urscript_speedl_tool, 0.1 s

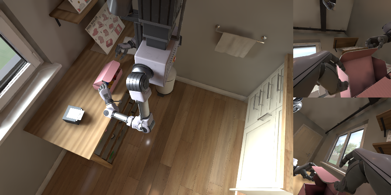R -247 1078 939, -53 53 -66, -54 -81 -22, 25, tips 15 18 125, 23 74 126, 5 44 74, -11 40 66, -27 37 59. L -358 1161 732, -41 24 88, 11 97 -21, 16, tips 13 -26 124, 22 -70 126, 5 -43 71, -11 -40 63, -27 -38 57. Base. Camera 1286, -2 88 47, 100 2 0

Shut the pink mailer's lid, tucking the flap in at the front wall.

speedl(in_tool([0.027, 0.066, 0.054, 0.33, 0.41, 0.37]), a=5) # right
rq_move(187) # right
set_thumb([0.000, 0.000, 0.000]) # right
set_index([0.000, 0.000, 0.000]) # right
set_middle([0.000, 0.000, 0.000]) # right
set_ring([0.000, 0.000, 0.000]) # right
set_little([0.000, 0.000, 0.000]) # right
speedl(in_tool([0.000, 0.000, 0.000, 0.00, 0.00, 0.00]), a=5) # left
rq_move(213) # left
set_thumb([0.000, 0.000, 0.000]) # left
set_index([0.001, -0.013, -0.006]) # left
set_middle([0.000, 0.000, 0.010]) # left
set_ring([0.000, 0.000, 0.000]) # left
set_little([0.000, 0.000, 0.000]) # left
set_base([0.000, 0.000, 0.00])
